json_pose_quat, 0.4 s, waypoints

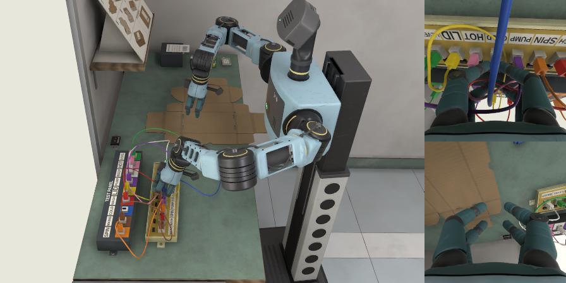R 357 -211 167, 12 -5 -99, 34 94 0, 28, tips 18 -22 132, 19 22 131, -19 22 131, -19 -22 131. L 504 91 63, 42 -12 -90, 11 99 -8, 8, tips 19 10 129, 19 -14 131, -19 -7 128, -19 7 128. Base. Camera 503 1174 1173, -12 -76 -64, -99 13 4
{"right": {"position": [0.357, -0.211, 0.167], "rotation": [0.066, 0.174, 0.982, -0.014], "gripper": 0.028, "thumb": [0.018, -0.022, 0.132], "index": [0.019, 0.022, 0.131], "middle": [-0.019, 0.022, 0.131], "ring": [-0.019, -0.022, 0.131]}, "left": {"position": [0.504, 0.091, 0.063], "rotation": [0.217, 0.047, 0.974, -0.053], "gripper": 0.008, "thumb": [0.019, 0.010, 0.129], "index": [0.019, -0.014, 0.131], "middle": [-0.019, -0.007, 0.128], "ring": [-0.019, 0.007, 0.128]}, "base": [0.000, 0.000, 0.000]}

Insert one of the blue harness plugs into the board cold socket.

{"right": {"position": [0.293, -0.139, 0.115], "rotation": [0.056, 0.555, 0.828, -0.051], "middle": [-0.019, 0.021, 0.131]}, "left": {"position": [0.472, 0.104, 0.128], "rotation": [0.217, 0.047, 0.973, -0.054], "gripper": 0.032, "thumb": [0.019, 0.023, 0.132], "index": [0.019, -0.024, 0.131], "middle": [-0.019, -0.022, 0.132], "ring": [-0.019, 0.022, 0.131]}}
